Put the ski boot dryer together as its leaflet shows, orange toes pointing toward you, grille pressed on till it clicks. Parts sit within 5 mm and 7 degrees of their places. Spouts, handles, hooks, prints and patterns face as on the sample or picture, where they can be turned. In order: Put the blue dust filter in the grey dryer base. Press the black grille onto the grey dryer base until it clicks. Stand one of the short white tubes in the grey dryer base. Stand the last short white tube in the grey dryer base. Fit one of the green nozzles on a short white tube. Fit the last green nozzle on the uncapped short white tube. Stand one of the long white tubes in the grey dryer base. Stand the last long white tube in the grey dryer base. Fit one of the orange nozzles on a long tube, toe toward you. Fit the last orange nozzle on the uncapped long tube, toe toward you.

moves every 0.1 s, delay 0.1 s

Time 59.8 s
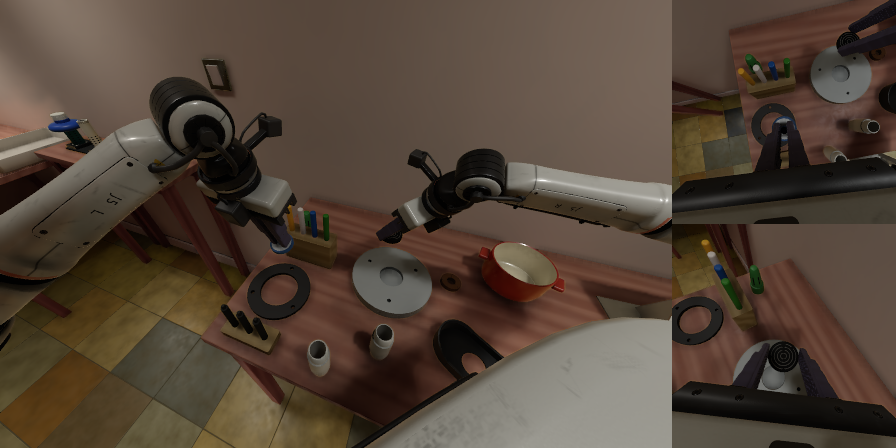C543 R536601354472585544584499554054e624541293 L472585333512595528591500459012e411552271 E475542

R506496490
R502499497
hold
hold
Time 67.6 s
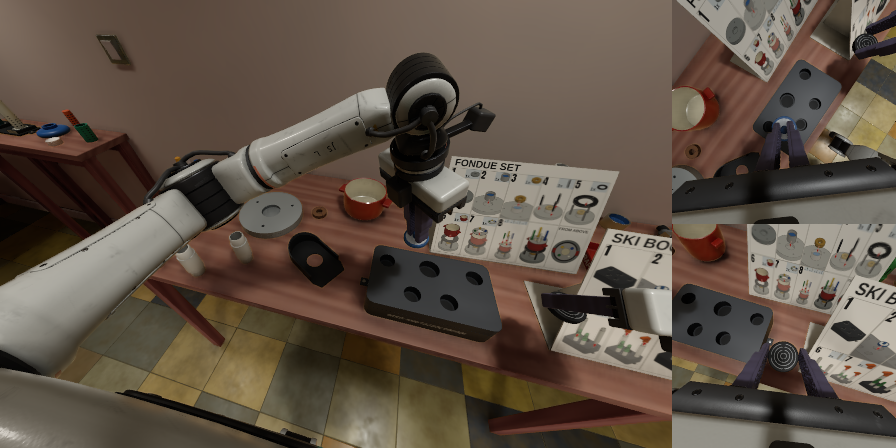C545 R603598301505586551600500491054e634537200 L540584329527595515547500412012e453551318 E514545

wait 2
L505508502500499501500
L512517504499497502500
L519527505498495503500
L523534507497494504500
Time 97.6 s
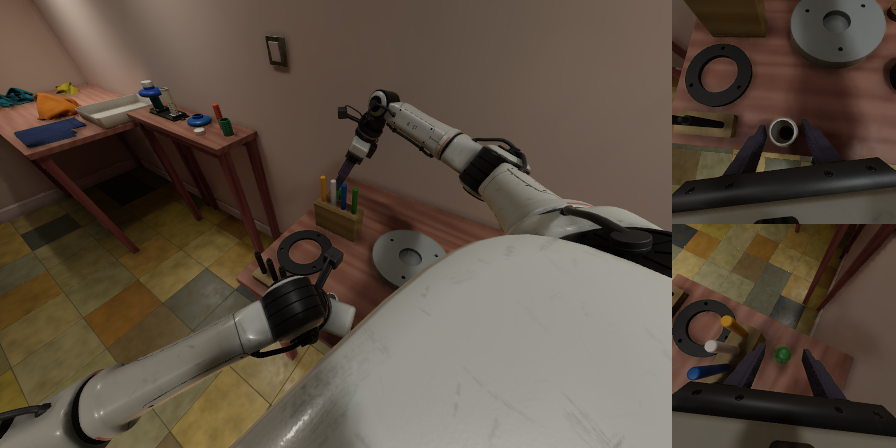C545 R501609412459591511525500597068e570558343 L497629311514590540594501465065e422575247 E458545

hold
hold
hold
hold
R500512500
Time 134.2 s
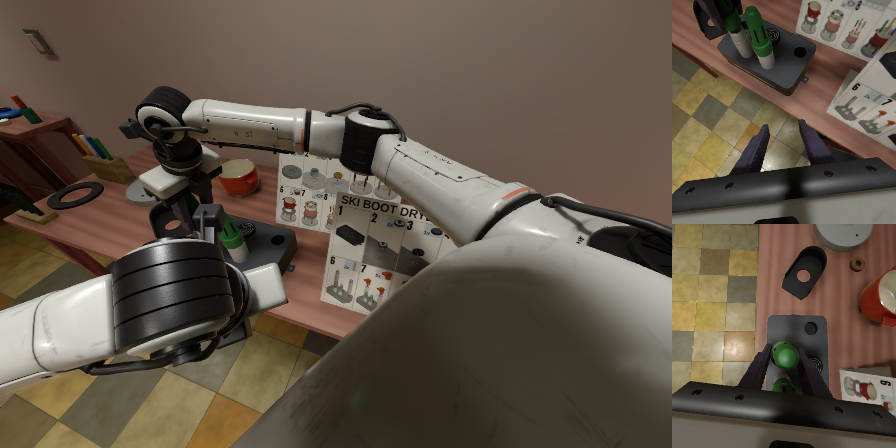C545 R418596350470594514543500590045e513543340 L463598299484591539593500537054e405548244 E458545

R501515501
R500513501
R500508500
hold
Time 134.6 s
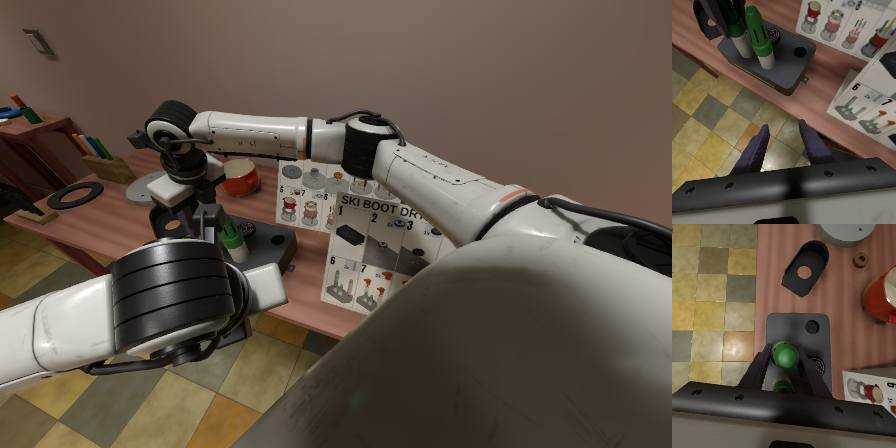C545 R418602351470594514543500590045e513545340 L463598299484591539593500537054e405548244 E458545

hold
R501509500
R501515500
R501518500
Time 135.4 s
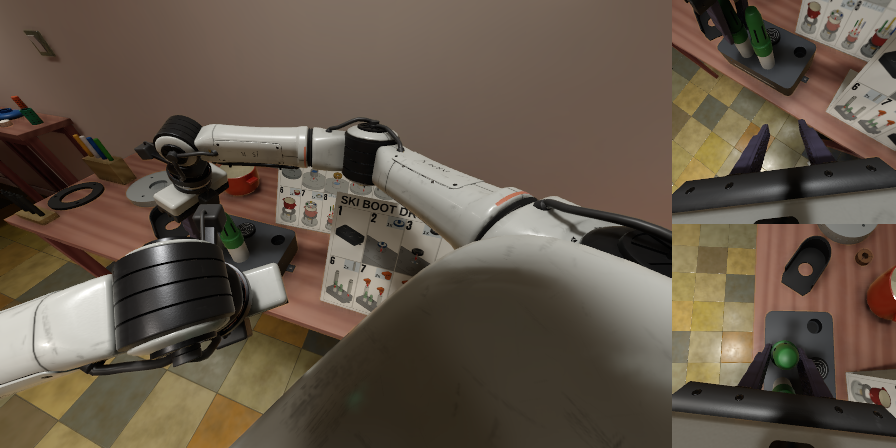C545 R417606351469594515543500590045e513547340 L463598299484591539593500537054e404548245 E458545

R501506500
R501502500499500499520
R501501500
hold
hold
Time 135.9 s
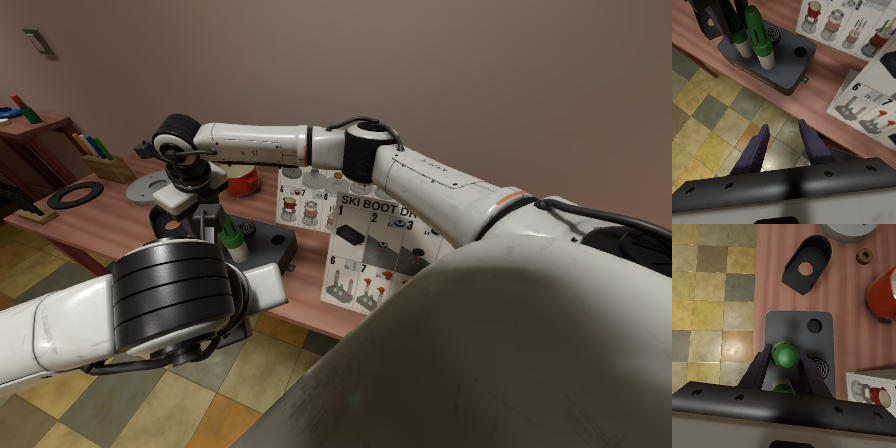C545 R418605351470594514543500590045e513547340 L463598299484591539593500537054e405548244 E458545

hold
hold
R500498500
R500491500
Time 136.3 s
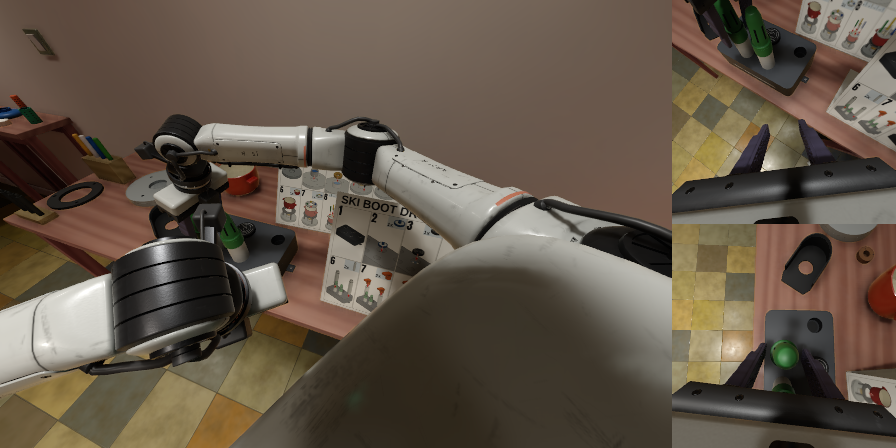C545 R418606351470594514543500590065e513547340 L463598299484591539593500537054e405548244 E458545

R500483500
R499473500
R500464501
R503457502500501500500
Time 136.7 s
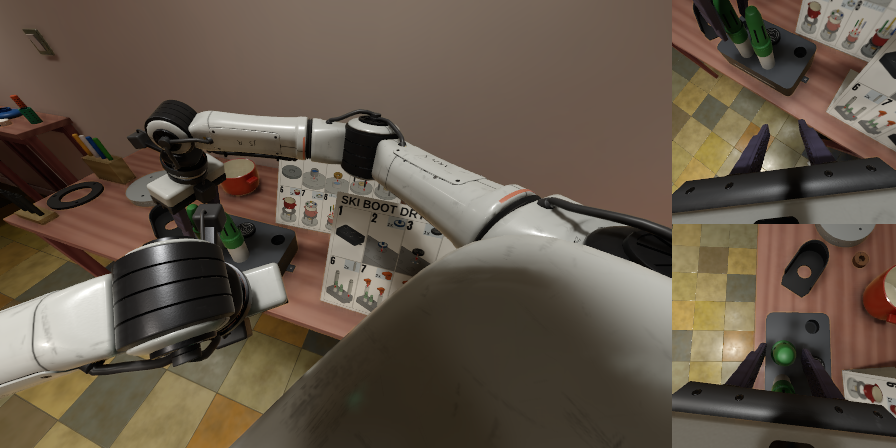C545 R418597351470594514543500590065e513541340 L463598299484591539593500537054e405548244 E458545

R508453505500503499500
R518454511499505499500
R528460518499505499500
R537471523499505499500
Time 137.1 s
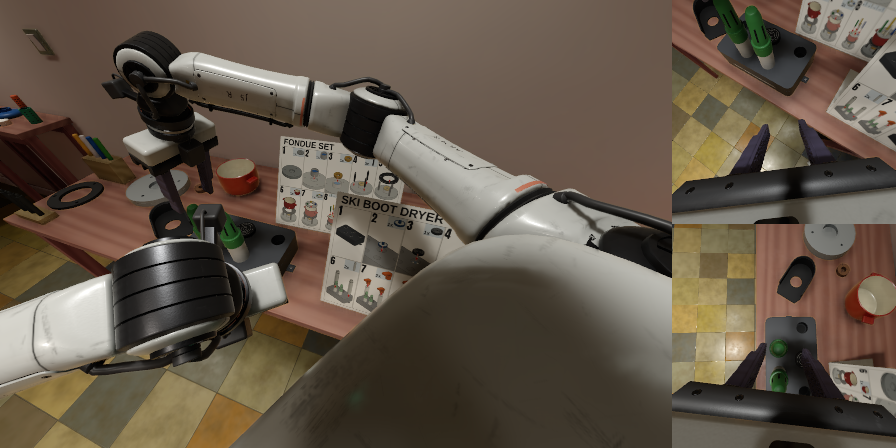C545 R424577354471595515548501588065e517532342 L463598299484591539593500537054e405548244 E458545

R543482526499505498500
R545491528499506498500
R546497528499506499500
R547500528499506499500
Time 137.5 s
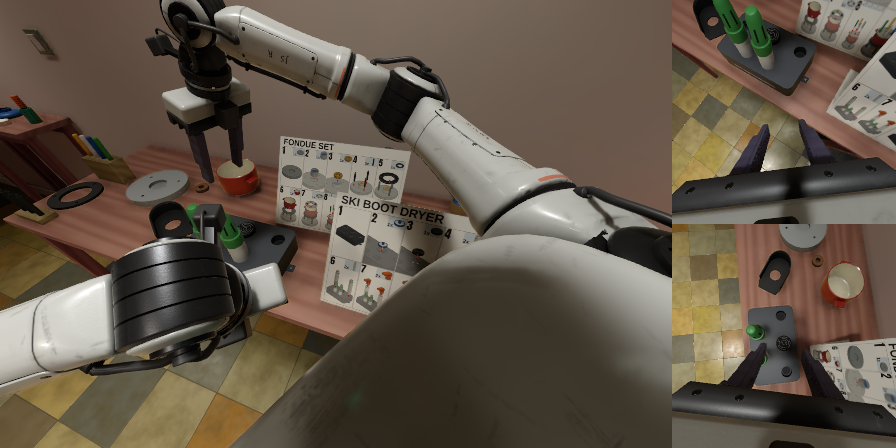C545 R442570366474595516555501584065e532531346 L463598299484591539593500537054e405548244 E458545

R548500528499507498500
R547500528499507498500
R547501528499507498500e534497501
R547501528499507498500e531498500
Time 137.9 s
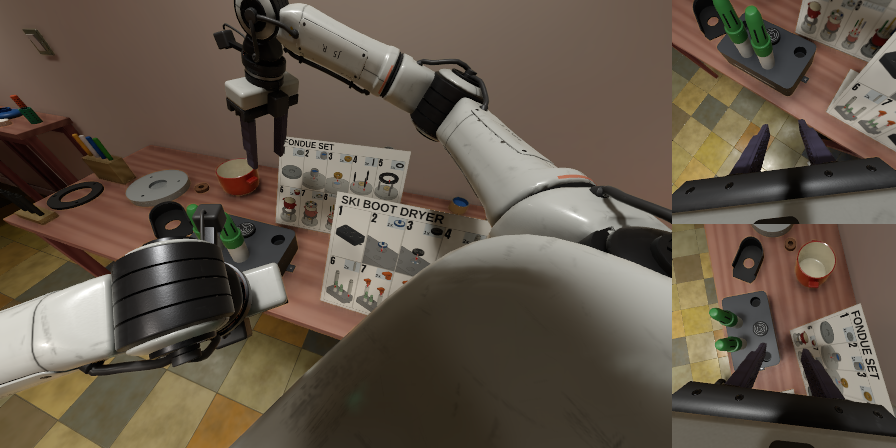C545 R463570379478596517563501578065e548531348 L463598299484591539593500537054e405548244 E458545

R547500528499507498500
R547500528499507498500
R548500529499507498500
R547500529499507499500
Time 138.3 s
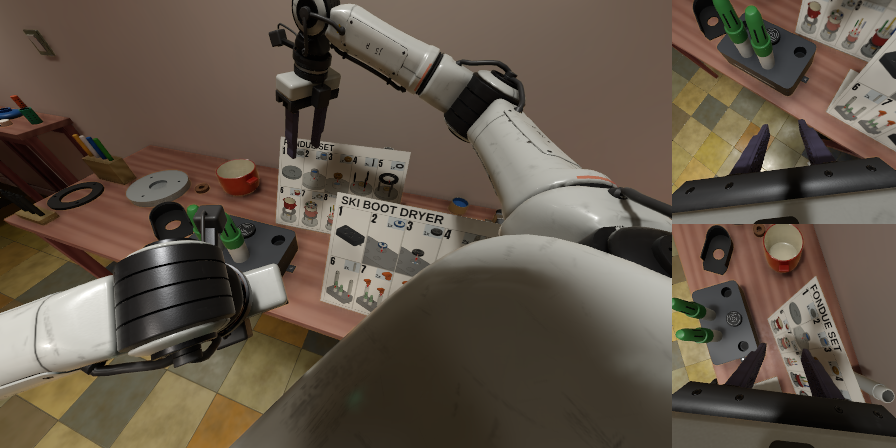C545 R484570391482597518571500570065e560532347 L463599299484591539593500537054e405548244 E458545

R547500528499507499500
R547500528499506498500
R547500528499506498500
R547500528500506499500
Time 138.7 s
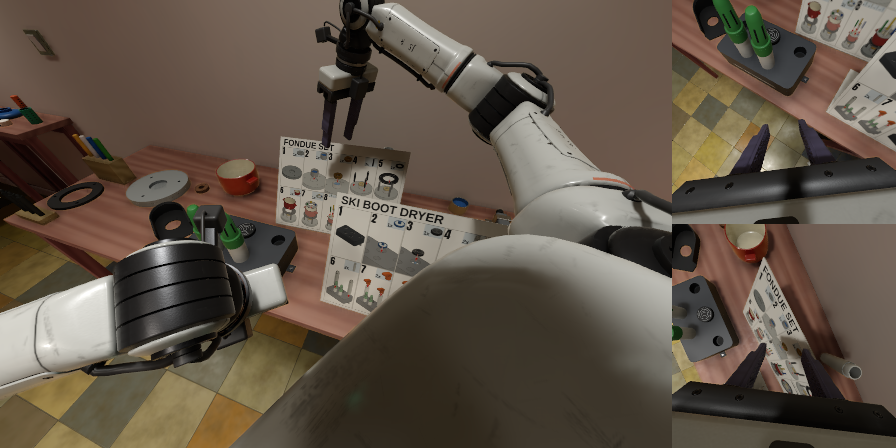C545 R505570404485597517578501563065e568532346 L463599299484591539593500537054e405548244 E458545

R547501528500506499500
R547503528499506499500
R546507528499506499500
R543514526500505499500
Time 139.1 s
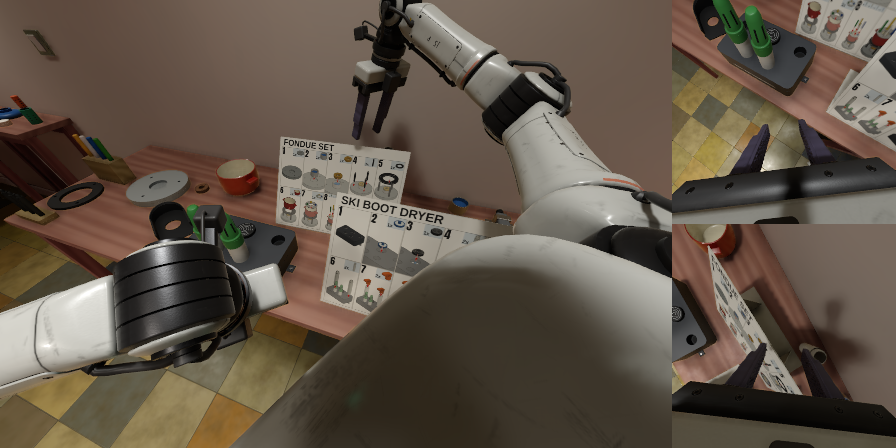C545 R526571416488598517583501556065e570532345 L463599299484591539593500537054e405548244 E458545

R538521523500504499500
R526525515500504498500
R512523507
R504514503
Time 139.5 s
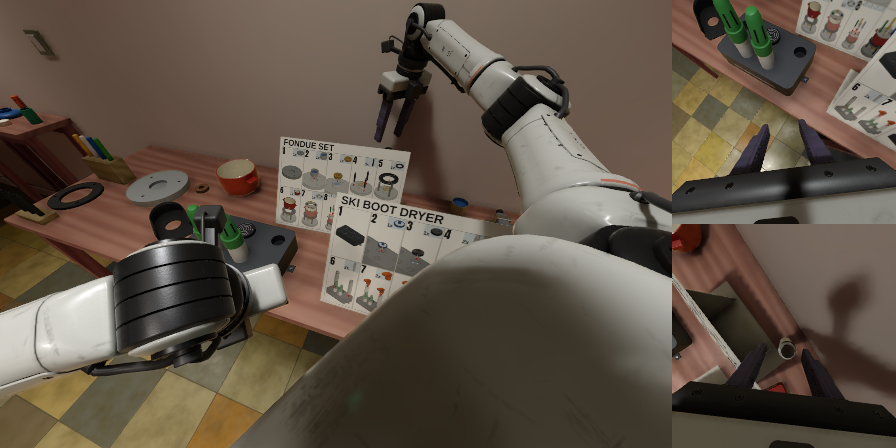C545 R540580424490598516586500551065e571534345 L463599299484591539593500537054e405548244 E458545

hold
hold
hold
hold
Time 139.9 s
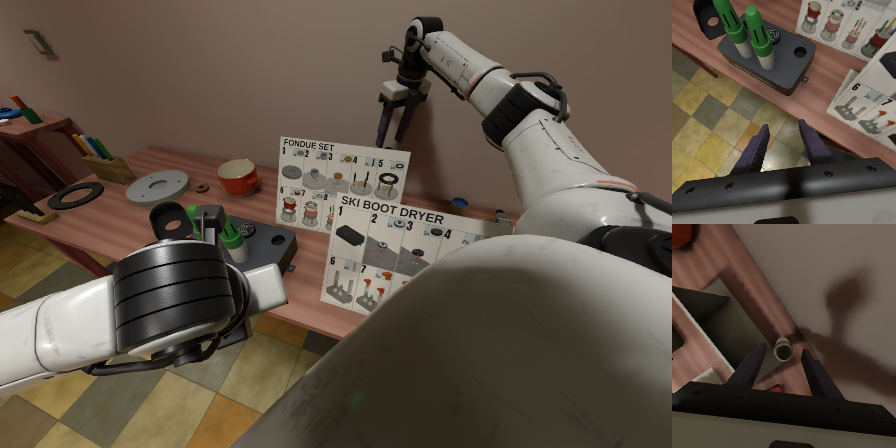C545 R540582425490598517586500551065e571535345 L463599299484591539593500537054e405548244 E458545

R500510500501501501500
R500520500
R501524501
R500523501500500501500
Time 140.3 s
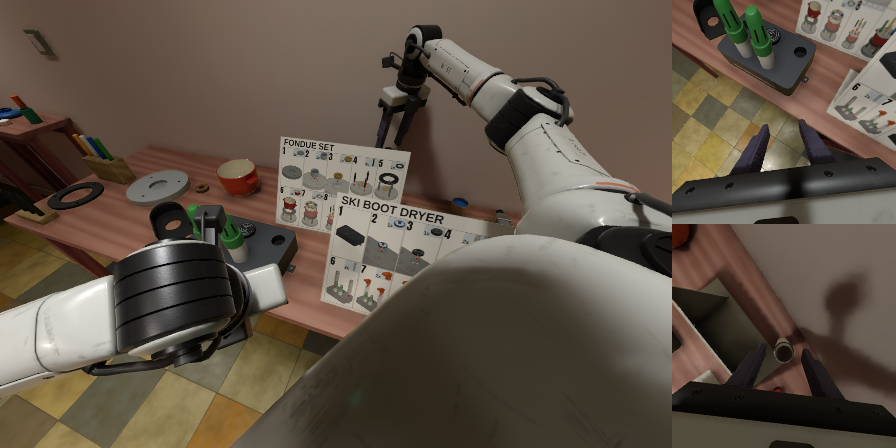C545 R540588425490598518587500550065e574538344 L463599299484591539593500537054e404548244 E458545

R500521500
R500520500
R500520500
R500520500
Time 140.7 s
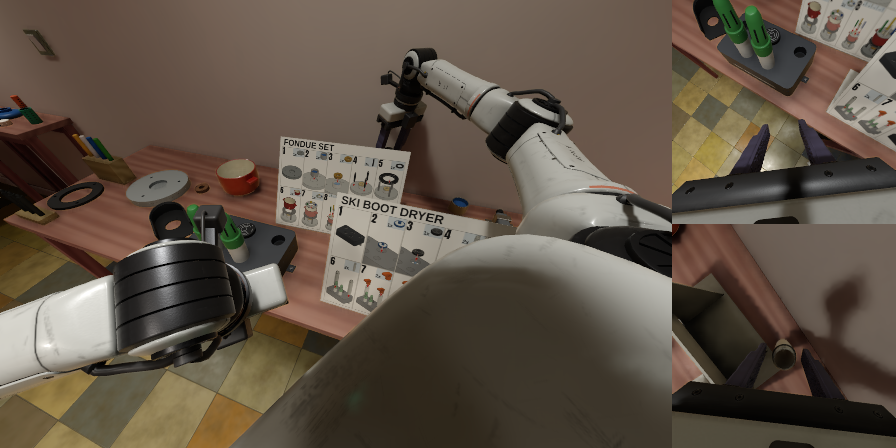C545 R540597425489598518587500550065e575541343 L463599299484591539593500537054e405548244 E458545

R500520500
R500518499
R500511499
hold
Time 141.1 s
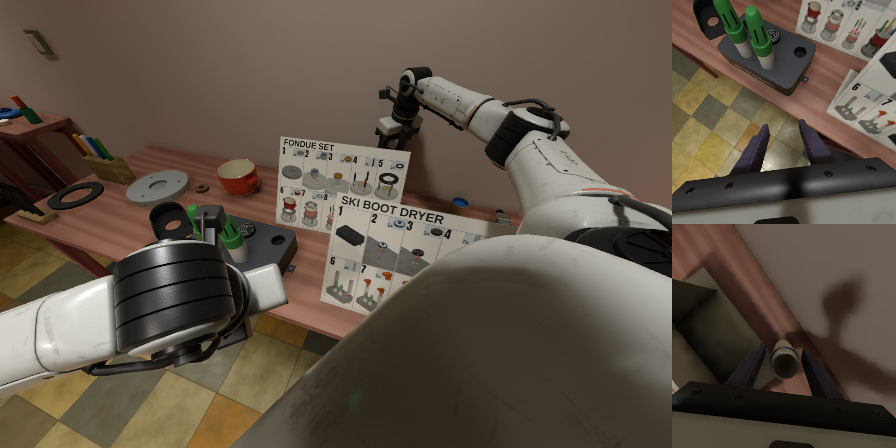C545 R540606425489598518587500550065e576543343 L463599299484591539593500537054e405548244 E458545

hold
hold
R500500501500500500462
hold
hold
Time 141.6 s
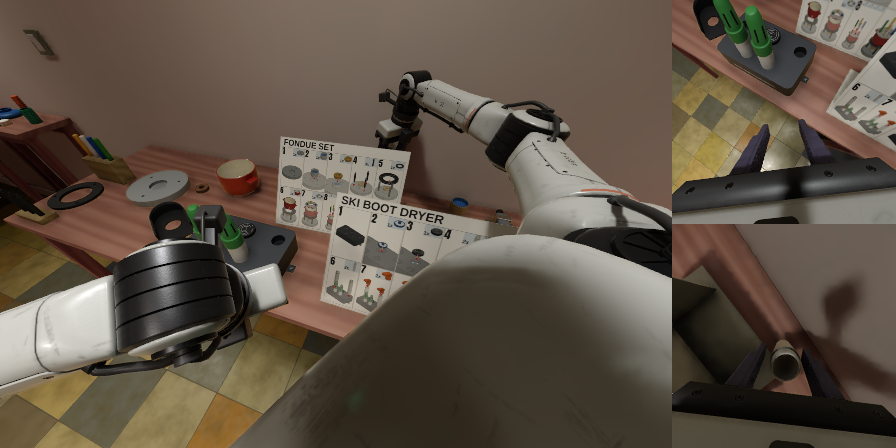C545 R541606425489598518587500550065e576543343 L463599299484591539593500537054e405548244 E458545

hold
hold
hold
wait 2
R500493500
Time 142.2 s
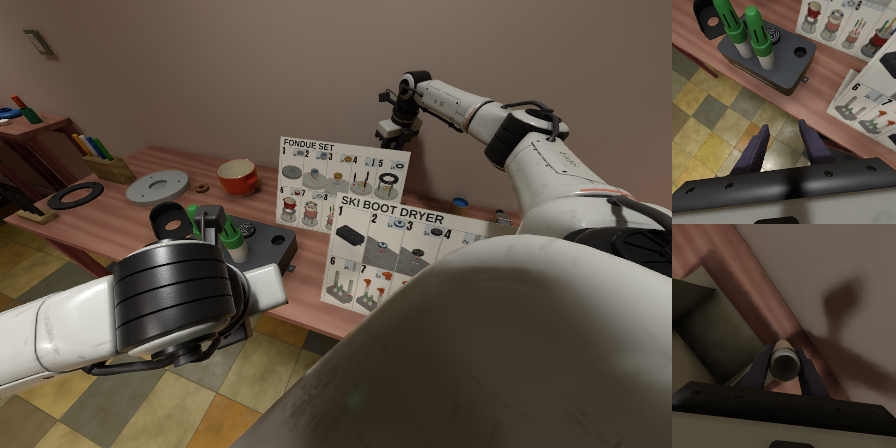C545 R540606425489598518587500550042e576543343 L463599299484591539593500537054e405548244 E458545

R500484500
R499468499
R499454499500499500500
R498447498
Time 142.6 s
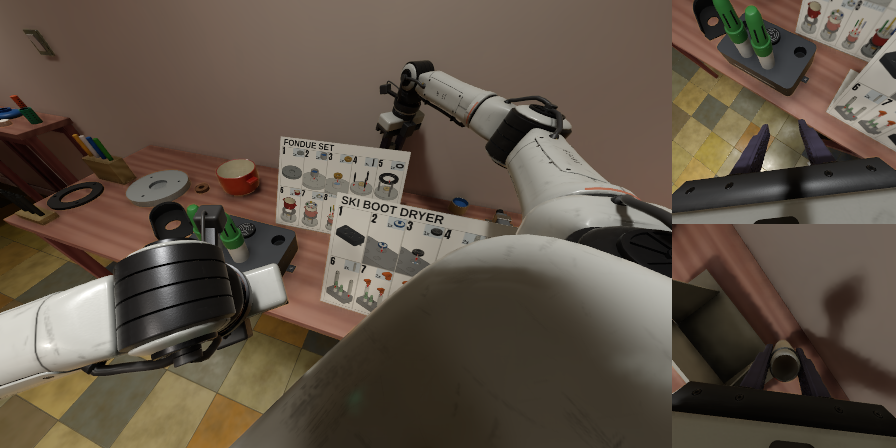C545 R540596425489598518587501550042e575539343 L463599299484591539593500537054e405548244 E458545

R497447498500499500500
R496447497500498499500
R494447496
R492447494500499500500
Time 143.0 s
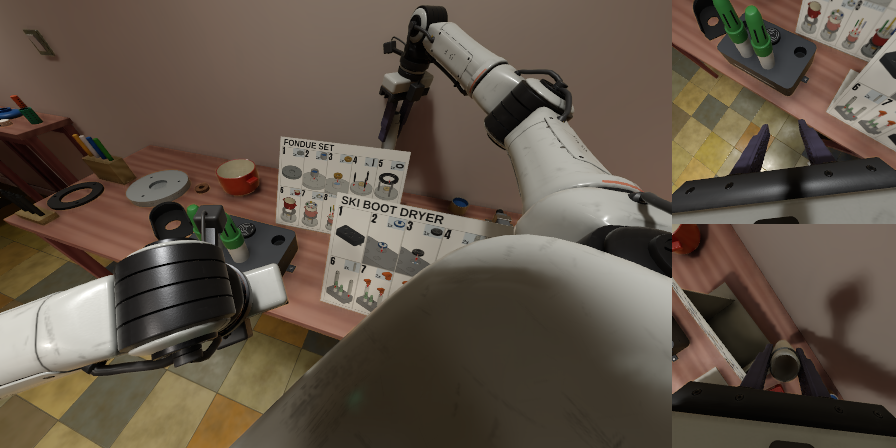C545 R539572424489598518585500552042e569530345 L463599299484591539593500537054e405548244 E458545

R490448492500498500500
R487450489
R483452487500498499500
R477457483
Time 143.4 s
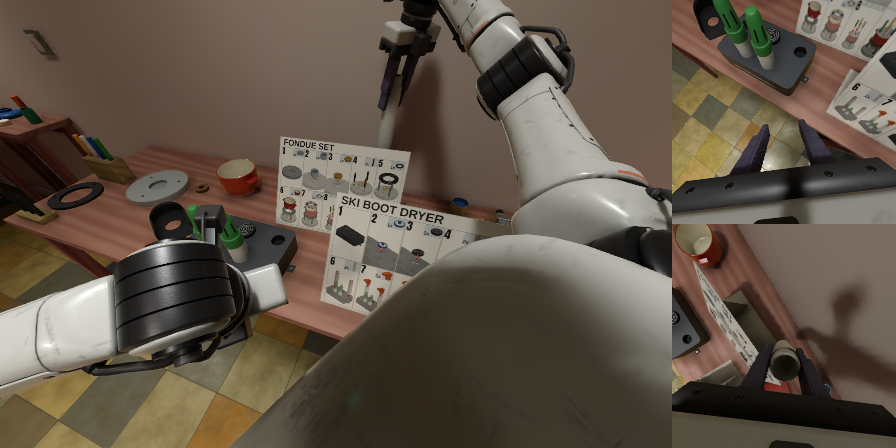C545 R534549420488598518584500554042e560518345 L463599299484591539593500537054e405548244 E458545

R471463477500498500500
R465476472500498500500e497491497
R460487469500498500500e502497498
R459495468499498500500e501500499
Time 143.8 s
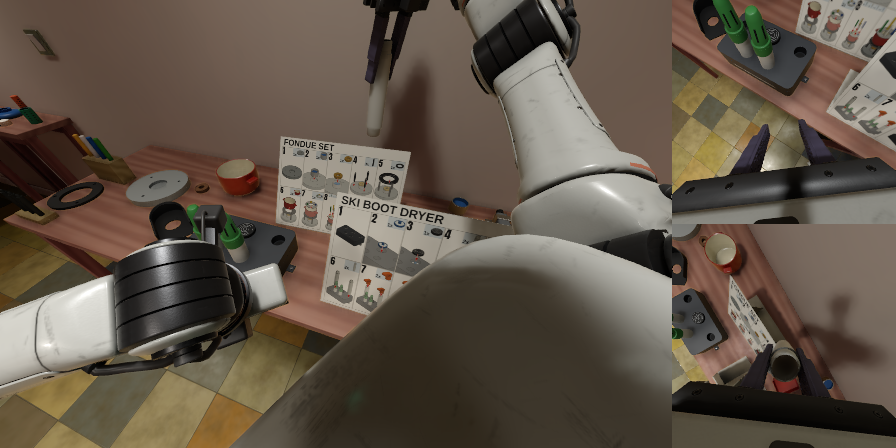C545 R520535409489598518583499556042e558513344 L463598299484591539593500538054e405548244 E458545

R458499466499498501500e499500501
R457501466499498501500e498496499
R457502466499498501500e496490497
R457501466499498501500e493485495
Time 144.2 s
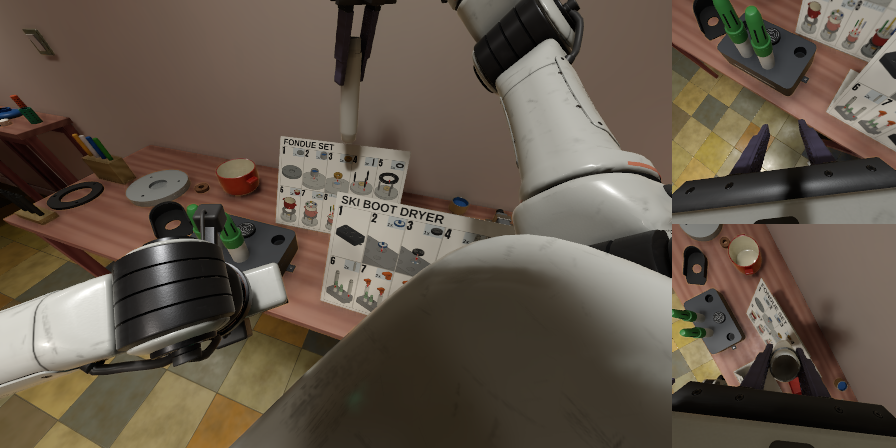C545 R502535394488598518581499559042e557511343 L463598299484591539593500537054e405548244 E458545

R457501466499497500500e489483494
R457501466e484486495
R458501466499498501500
R458506467500498501500
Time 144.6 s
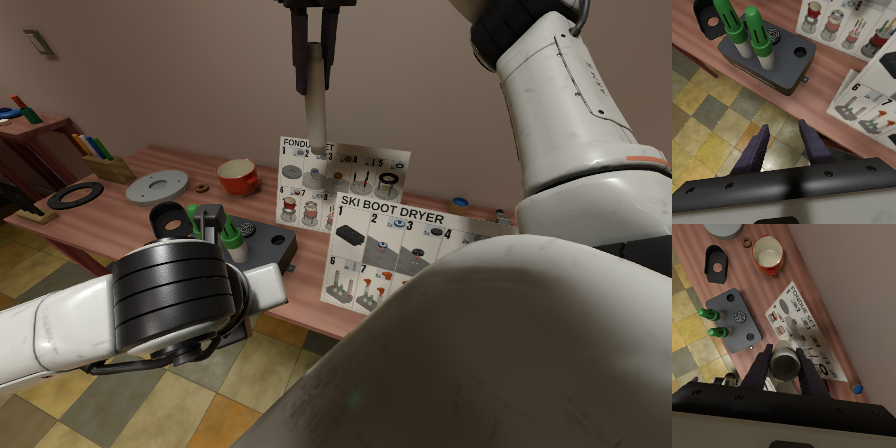C545 R483535379488598517579499561042e550505341 L463598299484591539593500537054e405548244 E458545

R460513469500498500500
R464524472500498500500
R469534476499498501500
R477542482499498501500
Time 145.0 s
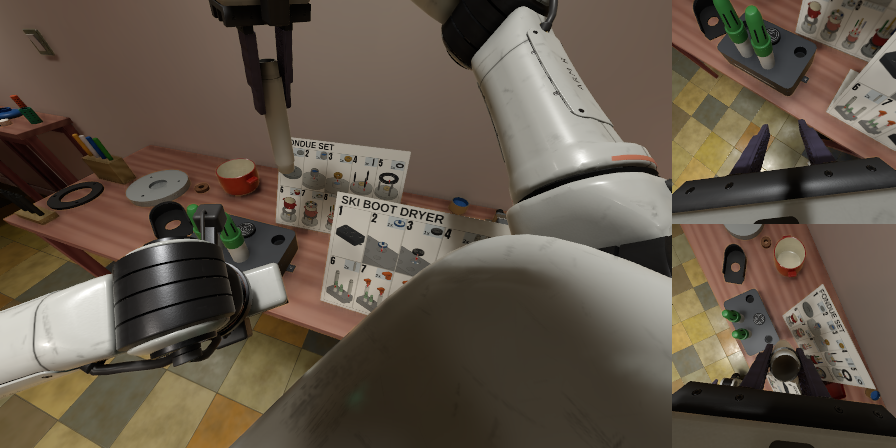C545 R466543366487598517577499563042e542508342 L463598299484591539593500537054e405548244 E458545

R483547486
R488551490500498500500
R491552493
R494552496
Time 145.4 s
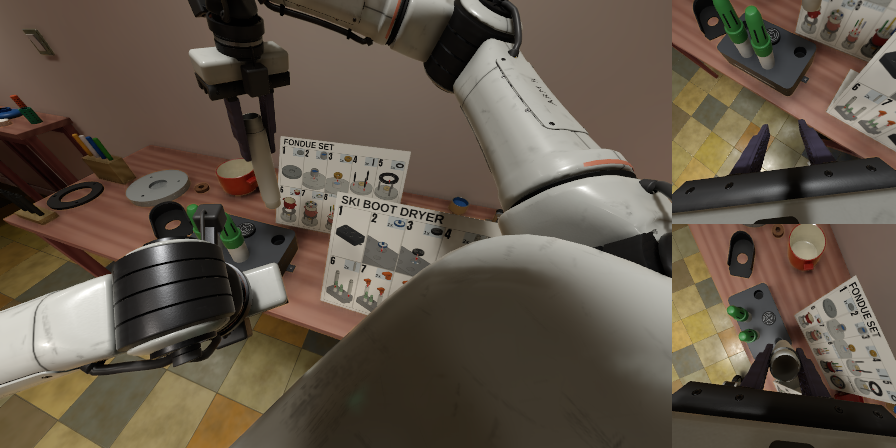C545 R459564360487598516576499566042e541516345 L463598299484591539593500537054e405548244 E458545

R497550497500499500500
R499541498500498500500
R499528499
R500514500
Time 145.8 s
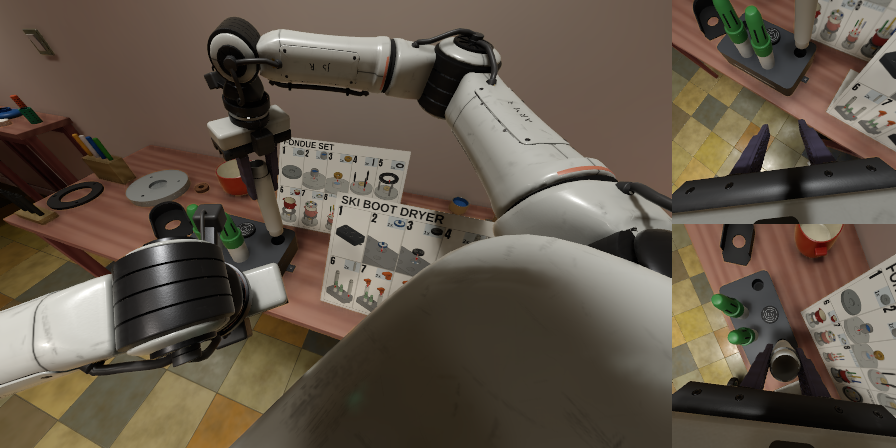C545 R458584359487598516574499567042e542524347 L463598299484591539593500537054e405548244 E458545

hold
hold
hold
hold
R499504501
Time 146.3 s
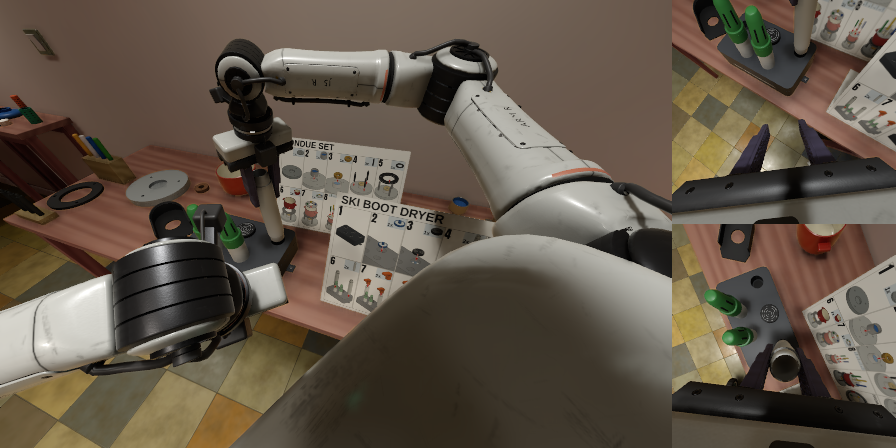C545 R458586359487598516574499567042e542525347 L463598299484591539593500537054e405548244 E458545

R499509501
R499513501
R500513500
R500508500
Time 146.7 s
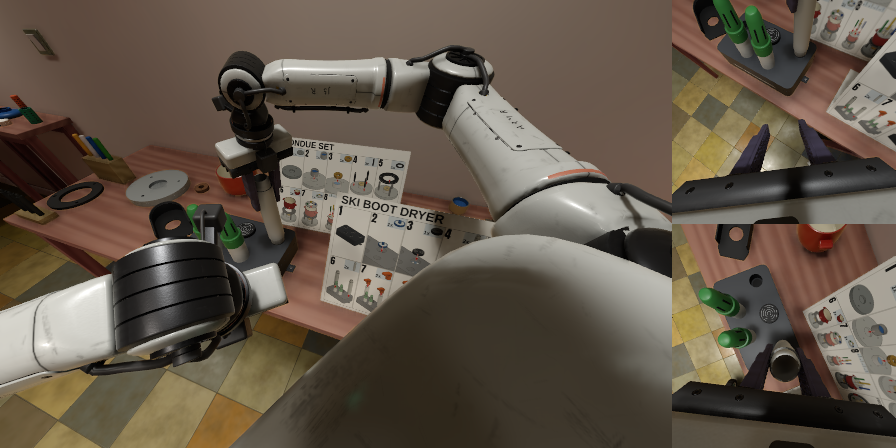C545 R457590359486598516574499567042e542527347 L463598299484591539593500537054e405548244 E458545

hold
hold
R500510500
R500516500
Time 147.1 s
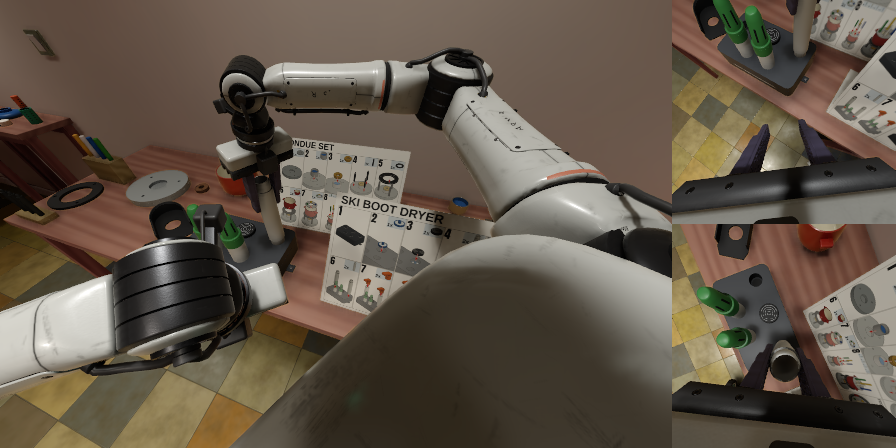C545 R457591360486598516574499567042e542527348 L463598299484591539593500537054e404548245 E458545

R500520500
R500520500
R500515500
hold
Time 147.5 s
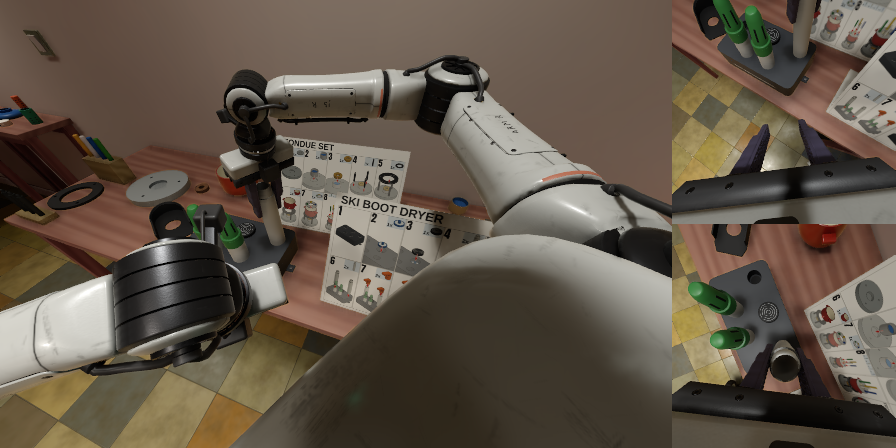C545 R457595360486598516574499567042e541529348 L463598299484591539593500537054e404548245 E458545

hold
R500506500
R500501500499500500510
R500500500499500500509
R500500500500500500500
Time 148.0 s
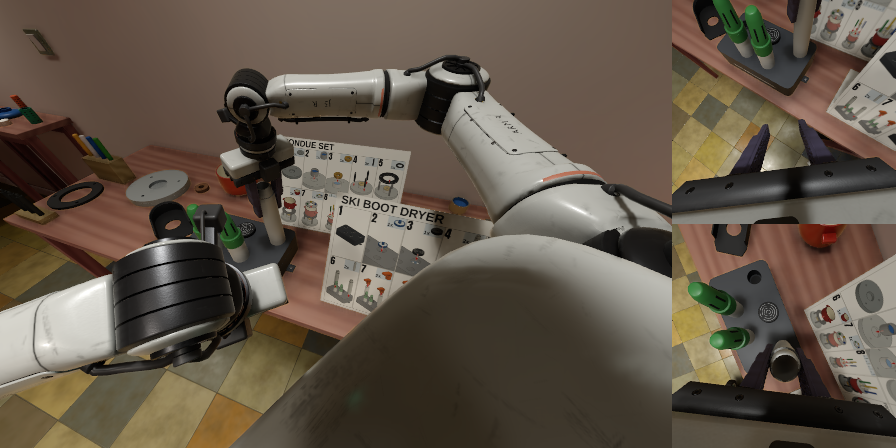C545 R458595359486598515574500567051e542529347 L463598299484591539593500537054e405548244 E458545

hold
R500497499
R500485500
R499472500
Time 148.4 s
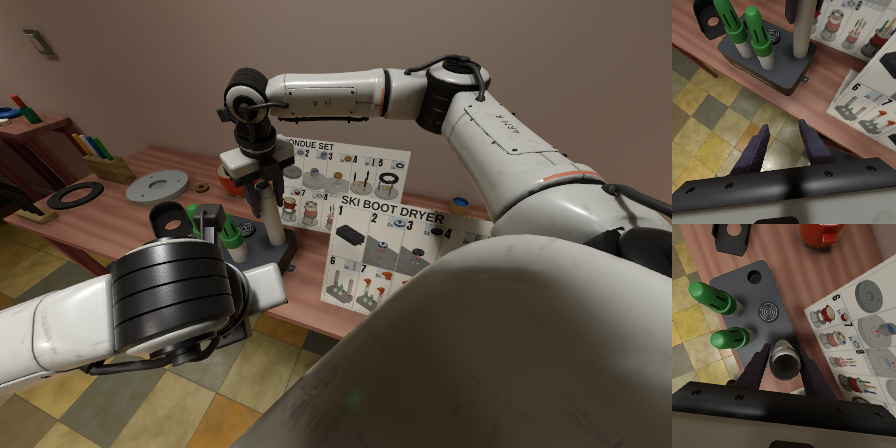C545 R458592359486598516574500567051e542528347 L463598299484591539593500537054e405548244 E458545

R499466500
R500466500
R501466500
R500468500
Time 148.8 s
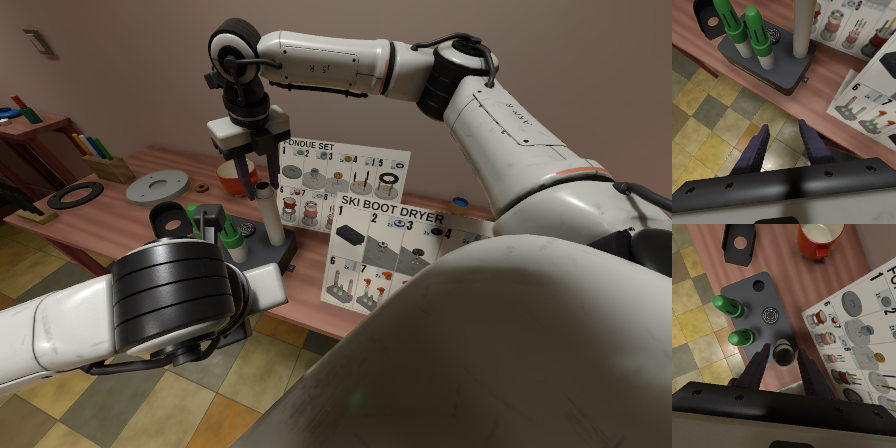C545 R458577359486598516574500567051e541522346 L463598299484591539593500537054e405548244 E458545

R498481502
R498496503
R499502503
hold
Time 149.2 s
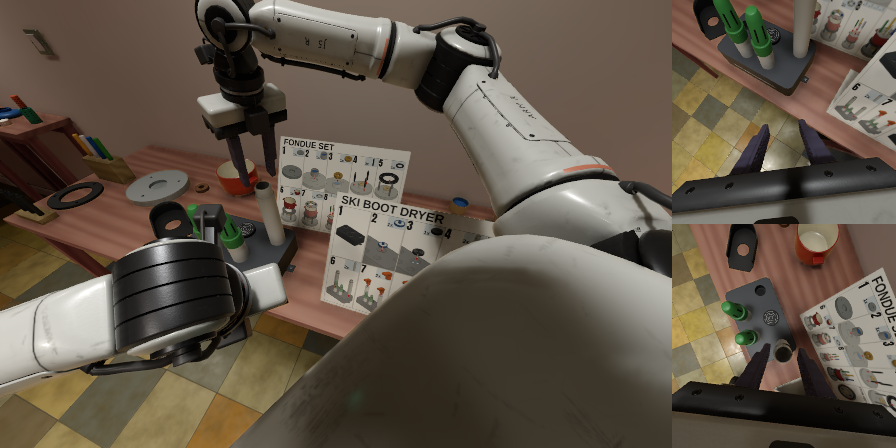C545 R457572360486598515574500567051e540520346 L463598299484591539593500537054e405548244 E458545

hold
R500500500500500500472
hold
hold
hold
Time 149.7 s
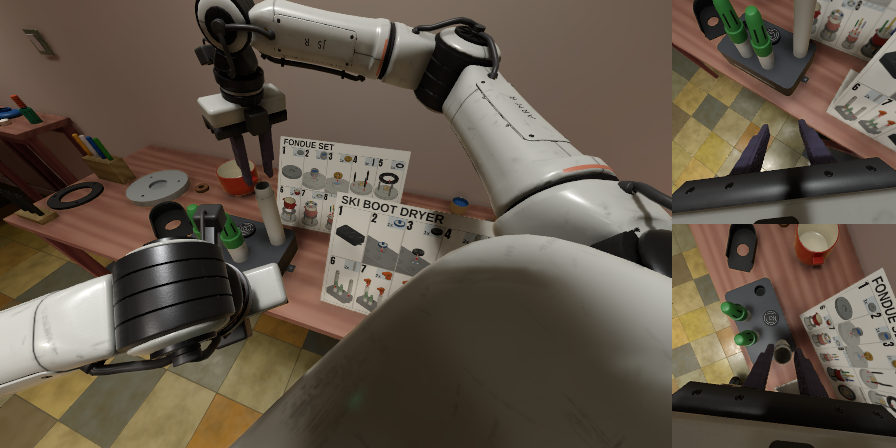C545 R457572360486598515574500567023e540520346 L463598299484591539593500537054e405548244 E458545

hold
hold
R500507500e502499500
R500513500
R500515500
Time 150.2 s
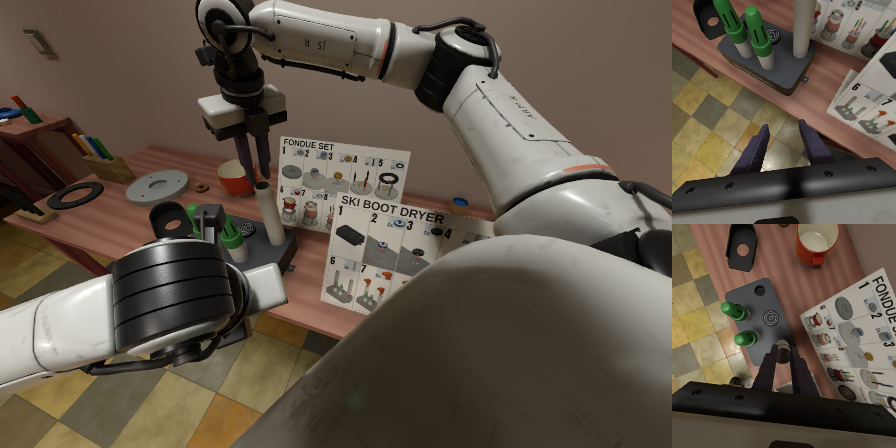C545 R457575360487598515574500567023e540520346 L463598299484591539593500537054e405548244 E458545

R500515500
R500521500
R501527500
R501528500
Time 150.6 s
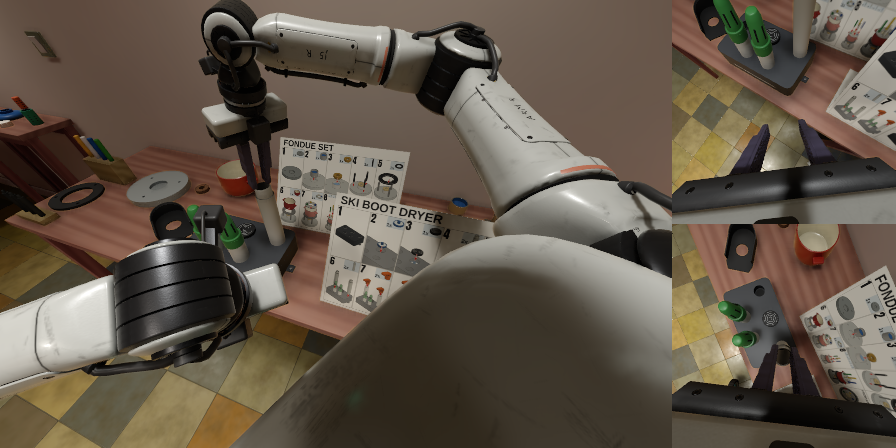C545 R456576361485597517574499567023e540521347 L462598299484591539593500537054e404548245 E458545

R500528500
hold
hold
R499515501
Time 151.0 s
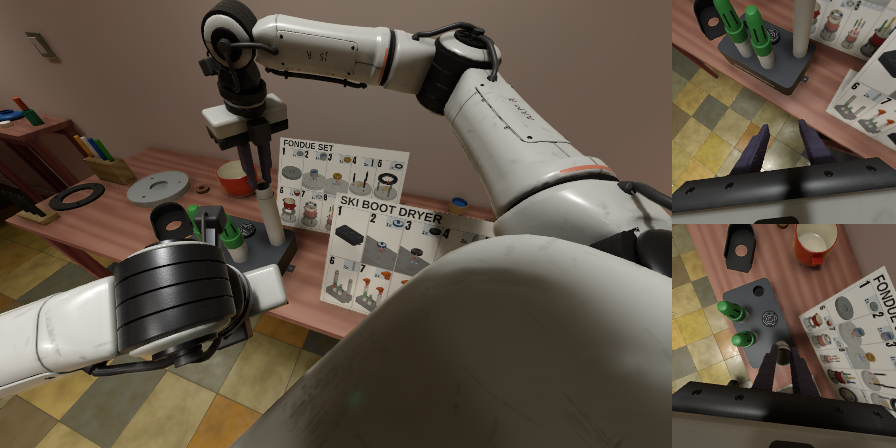C545 R456576361486597518575499567023e540521347 L462599299484591539593500537054e404548245 E458545

R499503501
R499496501
R499489501500499502500
R498482501503495505500
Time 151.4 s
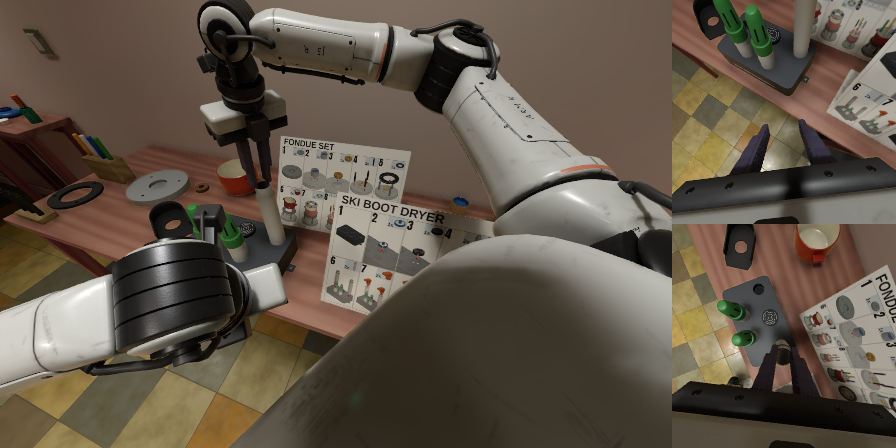C545 R457574360487598516574499567023e540520346 L463598299484591539593500537054e405548244 E458545

R497479501506491508540
R497480501507489509540
R497483502507489508540
R497486501505492507540
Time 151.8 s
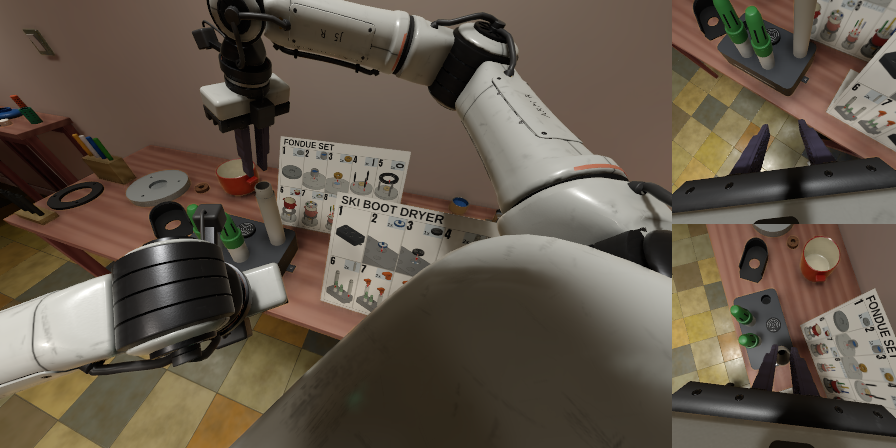C545 R456566361473594521565501576033e548519346 L463598299484591539593500537054e405548244 E458545

R498490501503495505521
R499495501
R500499500
hold
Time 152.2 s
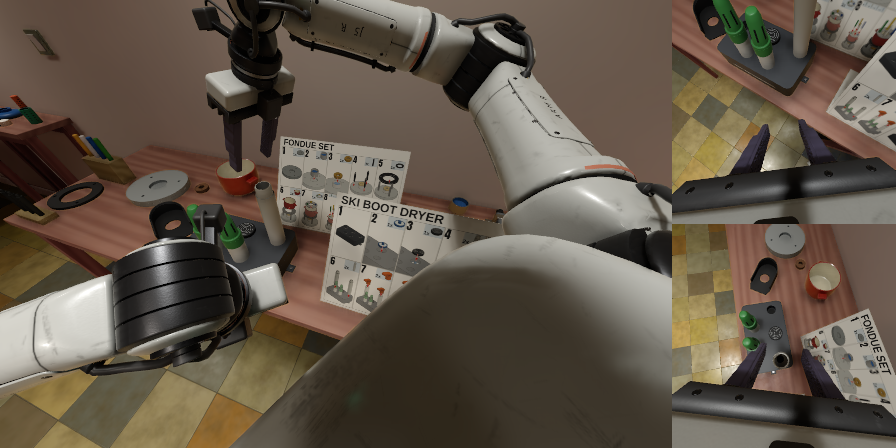C545 R455562361466591523559501580065e550519346 L463598299484591539593500537054e405548244 E458545

hold
B497500498
B488500493
B475500486
B462501479
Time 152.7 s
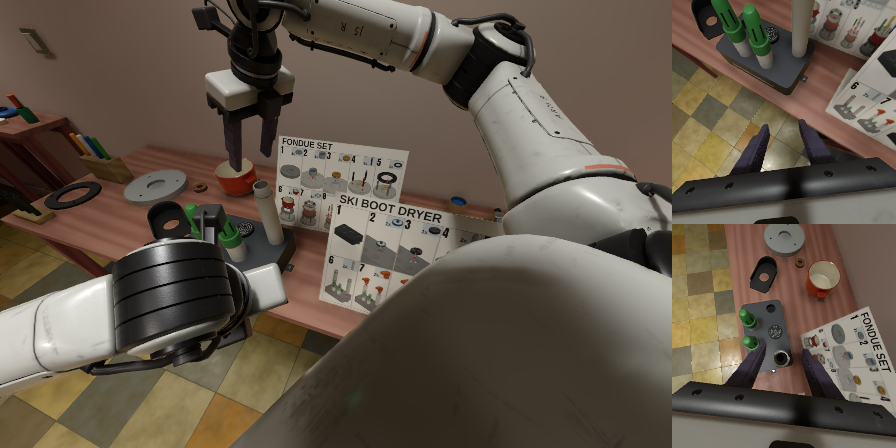C545 R455563361467592523559501580065e553519344 L463599299485591539593500537054e407548243 E458545

R503498499 L502499499 B452501473
B444501469
B440502467
B438502466
